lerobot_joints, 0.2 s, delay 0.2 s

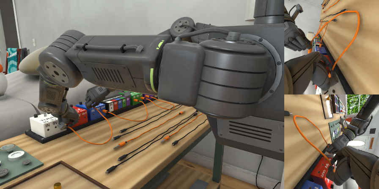R joints 109 12 -146 71 35 11 35, 683 -35 860, 65 0 -76, 0 100 0, 0, tips 14 31 90, 16 46 92, 5 37 57, -8 35 50, -18 34 46. L joints 97 10 -147 52 25 26 42, 707 72 801, 58 -2 -81, 3 100 0, 0, tips 17 -30 90, 17 -45 91, 6 -37 56, -9 -35 49, -18 -34 45. Torso joints 625. Base. Camera -15 512 1135, 59 -77 -25, -79 -61 -1
{"right_j1.pos": 109.3, "right_j2.pos": 11.5, "right_j3.pos": -145.6, "right_j4.pos": 71.4, "right_j5.pos": 34.9, "right_j6.pos": 11.2, "right_j7.pos": 34.7, "right_grip.pos": 0, "right_thumb_x.pos": 14.3, "right_thumb_y.pos": 30.6, "right_thumb_z.pos": 90.4, "right_index_x.pos": 15.5, "right_index_y.pos": 45.6, "right_index_z.pos": 92.2, "right_middle_x.pos": 5.5, "right_middle_y.pos": 36.8, "right_middle_z.pos": 56.9, "right_ring_x.pos": -8.0, "right_ring_y.pos": 34.7, "right_ring_z.pos": 50.2, "right_little_x.pos": -17.6, "right_little_y.pos": 34.3, "right_little_z.pos": 45.6, "left_j1.pos": 97.4, "left_j2.pos": 10.0, "left_j3.pos": -147.3, "left_j4.pos": 51.9, "left_j5.pos": 25.3, "left_j6.pos": 25.6, "left_j7.pos": 42.5, "left_grip.pos": 0, "left_thumb_x.pos": 17.0, "left_thumb_y.pos": -30.1, "left_thumb_z.pos": 89.9, "left_index_x.pos": 16.6, "left_index_y.pos": -45.1, "left_index_z.pos": 90.8, "left_middle_x.pos": 5.8, "left_middle_y.pos": -36.9, "left_middle_z.pos": 55.6, "left_ring_x.pos": -8.5, "left_ring_y.pos": -35.1, "left_ring_z.pos": 49.3, "left_little_x.pos": -18.0, "left_little_y.pos": -34.2, "left_little_z.pos": 44.8, "t1.pos": 625.3, "forward.pos": 0.0, "left.pos": 0.0, "turn_left.pos": 0.0}

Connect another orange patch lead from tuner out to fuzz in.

{"right_j1.pos": 109.3, "right_j2.pos": 11.8, "right_j3.pos": -145.3, "right_j4.pos": 71.8, "right_j5.pos": 34.9, "right_j6.pos": 10.8, "right_j7.pos": 34.4, "right_grip.pos": 0, "right_thumb_x.pos": 14.7, "right_thumb_y.pos": 34.5, "right_thumb_z.pos": 88.3, "right_index_x.pos": 15.7, "right_index_y.pos": 42.5, "right_index_z.pos": 90.7, "right_middle_x.pos": 5.4, "right_middle_y.pos": 36.7, "right_middle_z.pos": 56.3, "right_ring_x.pos": -8.0, "right_ring_y.pos": 34.6, "right_ring_z.pos": 50.1, "right_little_x.pos": -17.3, "right_little_y.pos": 34.4, "right_little_z.pos": 45.8, "left_j1.pos": 97.8, "left_j2.pos": 13.2, "left_j3.pos": -143.0, "left_j4.pos": 56.4, "left_j5.pos": 18.6, "left_j6.pos": 22.1, "left_j7.pos": 45.0, "left_grip.pos": 0, "left_thumb_x.pos": 15.1, "left_thumb_y.pos": -34.8, "left_thumb_z.pos": 88.7, "left_index_x.pos": 16.8, "left_index_y.pos": -40.8, "left_index_z.pos": 89.5, "left_middle_x.pos": 5.8, "left_middle_y.pos": -36.9, "left_middle_z.pos": 54.3, "left_ring_x.pos": -8.6, "left_ring_y.pos": -35.2, "left_ring_z.pos": 48.5, "left_little_x.pos": -18.0, "left_little_y.pos": -34.2, "left_little_z.pos": 44.0, "t1.pos": 626.8, "forward.pos": 0.4, "left.pos": 0.0, "turn_left.pos": 0.0}
